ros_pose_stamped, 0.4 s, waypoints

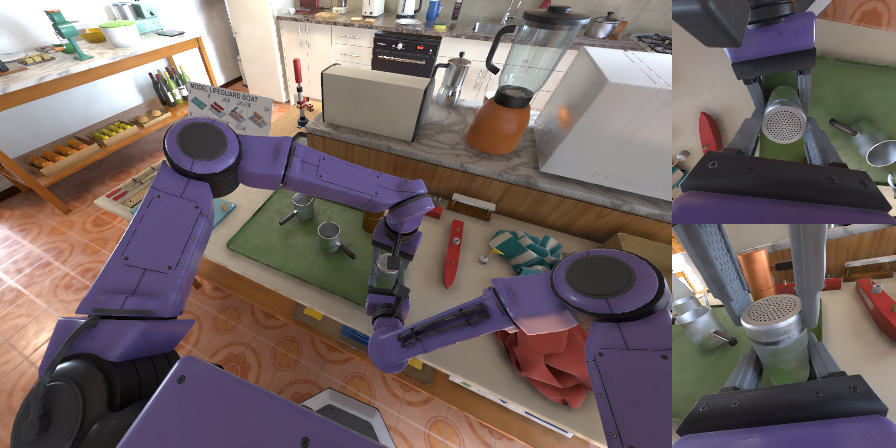R 476 14 50, 94 20 -26, 21 -98 0, 58. L 474 13 110, 0 -1 -100, 13 99 -1, 58. Base. Camera 123 27 631, 62 23 -75, 34 -94 0
right_pose: {position: {x: 0.4762, y: 0.0141, z: 0.0496}, orientation: {x: -0.789, y: -0.084, z: -0.605, w: 0.065}}
right_gripper: {position: 0.0584}
left_pose: {position: {x: 0.4738, y: 0.0135, z: 0.1104}, orientation: {x: 0.067, y: 0.998, z: -0.003, w: 0.001}}
left_gripper: {position: 0.0576}
base: {forward: 0.0000, left: 0.0000, turn_left: 0.000}

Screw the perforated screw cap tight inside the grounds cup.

right_pose: {position: {x: 0.4773, y: 0.0141, z: 0.0495}, orientation: {x: -0.790, y: -0.085, z: -0.604, w: 0.065}}
right_gripper: {position: 0.0487}
left_pose: {position: {x: 0.4740, y: 0.0134, z: 0.1103}, orientation: {x: 0.062, y: 0.998, z: 0.001, w: -0.001}}
left_gripper: {position: 0.0726}
base: {forward: 0.0002, left: 0.0000, turn_left: 0.001}
